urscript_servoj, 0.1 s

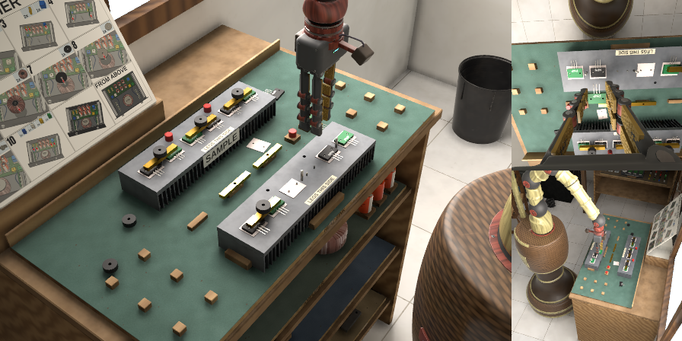R joints 63 -1 40 103 0 37 -9, 239 -413 139, 0 -1 -100, 81 59 -1, 35. Torso joints 218. Base. Camera 616 502 890, -20 -72 -67, -96 28 -2
servoj([1.1019, -0.0090, 0.6947, 1.7967, -0.0073, 0.6464, -0.1521])
rq_move(188)
set_torso([0.218])
set_base([0.000, 0.000, 0.0000])

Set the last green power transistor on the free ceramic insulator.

servoj([0.9989, -0.0521, 0.7097, 1.8525, 0.0075, 0.6223, -0.0609])
rq_move(255)
